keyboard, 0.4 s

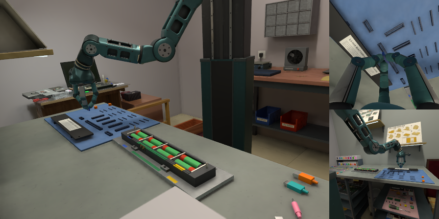R -335 231 904, -1 100 0, 94 1 -35, 5, tips 0 -10 151, 11 6 153, -9 5 151. Base. Camera 1161, -2 29 96, 100 8 0

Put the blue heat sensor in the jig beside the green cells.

> d65 r4 s78 e1 x5 middle -1 2 1
